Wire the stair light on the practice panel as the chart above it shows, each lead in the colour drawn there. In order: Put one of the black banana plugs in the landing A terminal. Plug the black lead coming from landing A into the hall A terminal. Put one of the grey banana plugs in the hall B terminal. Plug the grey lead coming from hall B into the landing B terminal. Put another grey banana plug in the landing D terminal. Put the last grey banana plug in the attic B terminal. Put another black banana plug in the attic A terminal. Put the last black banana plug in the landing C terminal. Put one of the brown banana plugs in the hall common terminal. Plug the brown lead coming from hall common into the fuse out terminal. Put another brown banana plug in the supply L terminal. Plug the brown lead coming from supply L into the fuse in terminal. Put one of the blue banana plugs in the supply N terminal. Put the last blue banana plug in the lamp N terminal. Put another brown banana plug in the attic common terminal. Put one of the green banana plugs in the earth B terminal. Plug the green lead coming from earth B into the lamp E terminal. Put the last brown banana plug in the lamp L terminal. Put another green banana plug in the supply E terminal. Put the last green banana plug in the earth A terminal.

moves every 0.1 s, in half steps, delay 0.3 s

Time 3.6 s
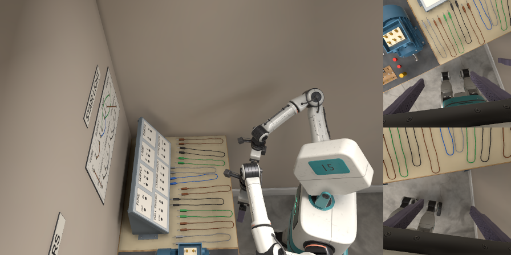C550 R572865493500600500527500596128e635776529 L549823415500600500527500596128e560769341

hold
R500496500 L500496500
R500482500e500482500 L500482500e500482500
R500466500e500464500 L500466500e500464500
R500454500e500456500 L500454500e500456500
R502448499e504456498 L500448500e501456502
R500452500e502458499 L500452500e501458502
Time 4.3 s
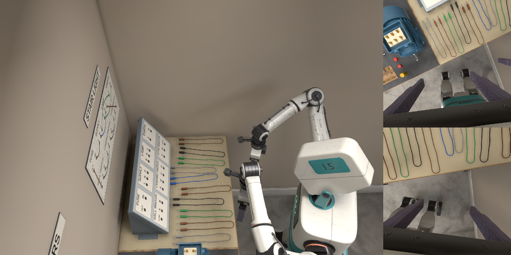C550 R572862493500600500527500596128e635775529 L549820415500600500527500596128e560768342

R500460500e500460500 L500460500e500460500
R500462500e500460500 L500462500e500460500
R500464500e498460501 L500464500e499460498
R500474500e495464503 L500474500e498464496
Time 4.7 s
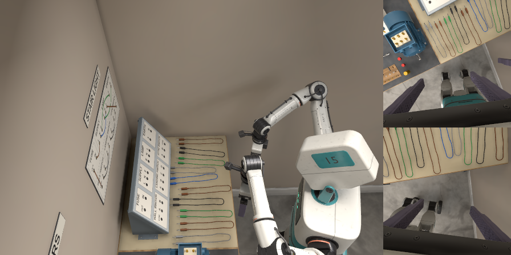C550 R572851493500600500527500596128e636765529 L549809415500600500527500596128e560758342

Re496480502 L500490500
hold
hold
hold
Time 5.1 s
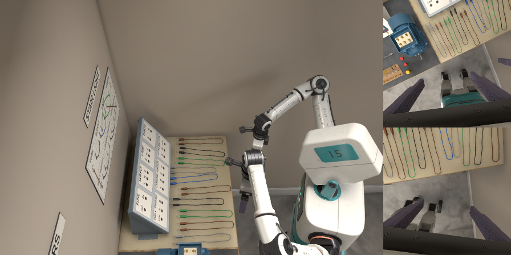C550 R572845493500600500527500596128e635757529 L549802415500600500527500596128e560749342

hold
B500500499
B500500490
B500500475
R501500502 B500500460
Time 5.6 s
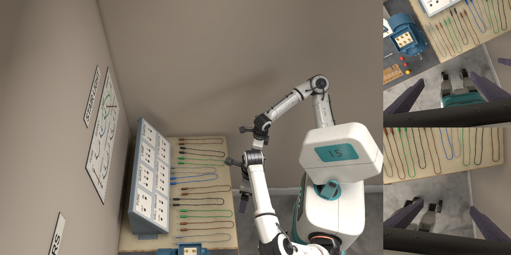C550 R573845493500600500527500596128e635756529 L549803415500600500527500596128e560749341

B500500447
R501500502 L501500502 B500500438
B500500433
R503500500 L501500502 B500500432
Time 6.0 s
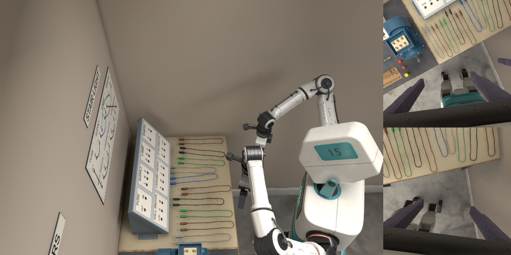C550 R579845498500600500534500594128e643756529 L550803421500600500534500594128e555749347

B500500435
B500500443
B500500455
B500500469
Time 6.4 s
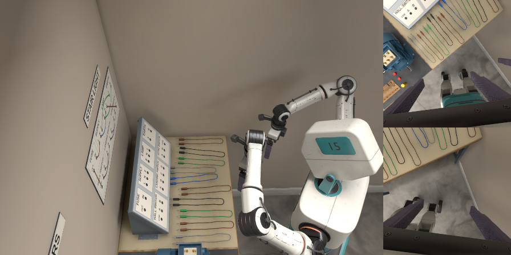C550 R601845510500600500554500584128e674756525 L555803442500600500554500584128e543749371

R497498500 B500500485
R496498499 L497500498 B506500497
B519500501
B534500501
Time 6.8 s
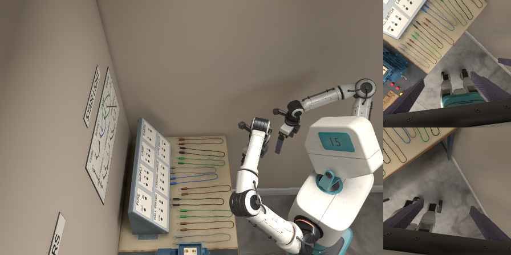C550 R614845514499600500564500577128e686756521 L560803452500600500564500577128e540749381

B546500500
B551500500
B548500500
R501500498 B539500500
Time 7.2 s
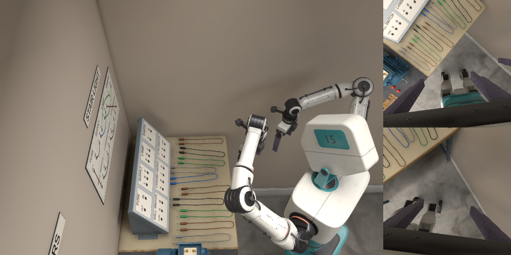C550 R608845519499600500564500577128e679756526 L554802456500600500564500577128e534749385

B524500500
B508500501
B499500507
B498500517
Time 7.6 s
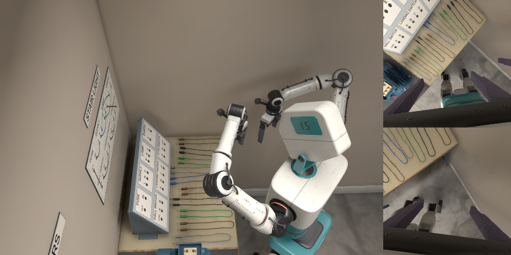C550 R591845533500600500564500577128e663756540 L537803470500600500564500577128e518749399

B499500528
R496502502 B500500538
L498500499 B500500547
R499498499 B501500555
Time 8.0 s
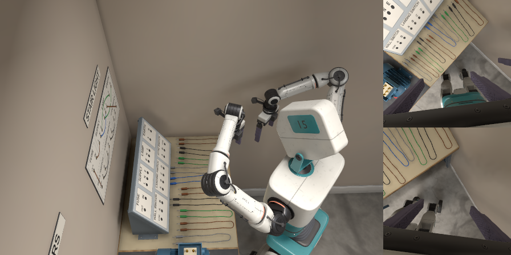C550 R588845533500600500562500578128e659756542 L536802469500600500562500578128e517749398

B501500562
L499500499 B500500567
B500500572
B500500576
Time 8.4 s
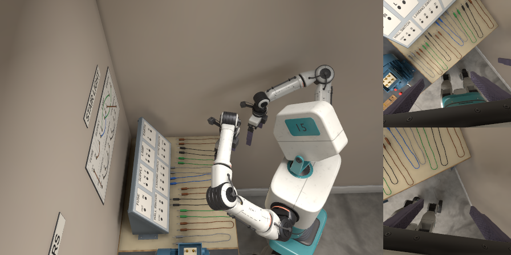C550 R573845527500600500551500586128e642756546 L530803457500600500550500586128e522749384

R499500498 B500500578
B500500578
B500500576
B500500574
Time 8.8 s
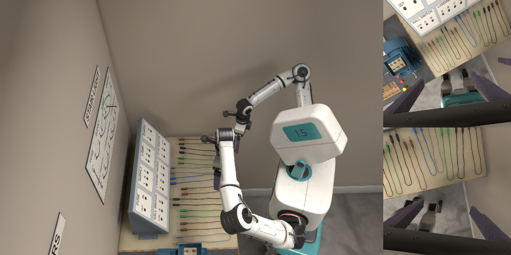C550 R549845513500600500528500596128e608756548 L526803434500600500527500596128e538749358

B500500570
B500500565
B500500558
R502500502 B500500550
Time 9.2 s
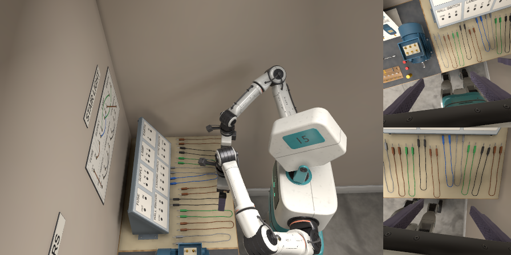C550 R533845497500600500507500600128e587756544 L526803415500600500507500600128e551749345

B500500541
R500500502 B500500532
L498500502 B500500522
R500500502 B500500512
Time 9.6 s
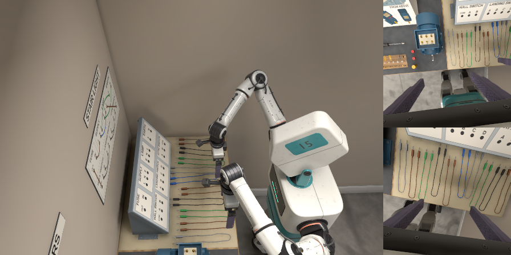C550 R522845480500600500489500599128e566756537 L530803398500600500489500599128e567749334

L500500502
hold
hold
hold
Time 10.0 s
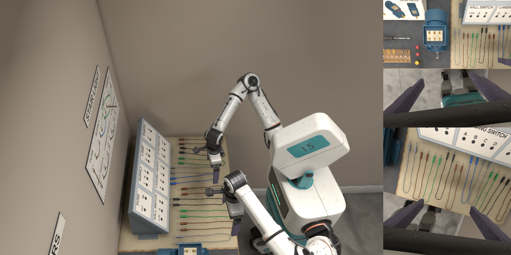C550 R518845473500600500482500598128e558756533 L532803392500600500482500598128e574749331

hold
hold
R498500504500502500500
R494498512500504502500
R491498522500508504500
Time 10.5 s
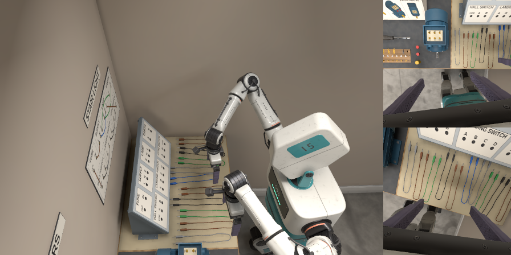C550 R518845473500600500482500598128e558756533 L532803392500600500482500598128e574749331

R487498530502510506500
R485496536502512508500e524500515
R483496544500516508500e531502519
R483496550500518508500e533508525
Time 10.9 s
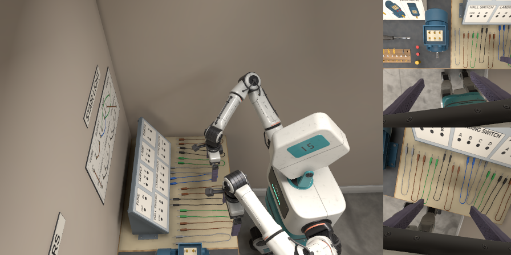C550 R517845477498600500486500599128e560757535 L532803392500600500482500598128e574749331

R482498557500520510500e533514529
R484502560500522510500e537518531
R486504562500522510500e539522531
R488508562500522510500e539528533
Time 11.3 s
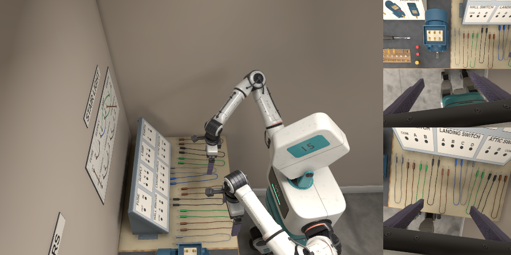C550 R513844487492600501498499600128e566758540 L532803392500600500482500598128e574749331

R490512560498524510500e537534533
R494518556496524508500e537538533
R495524550494522508500e535544531
R495532542494520508500e529552529
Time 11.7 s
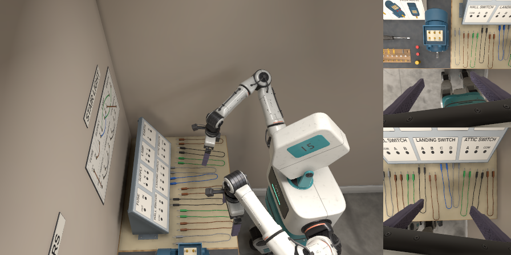C550 R510845501484599502516501599128e575764547 L532803392500600500482500598128e574749331

R497536530494518506500e521558527
R497540518494516504500e513562526
R492544506492512504500e505562520
R490546494492508506500e498568516
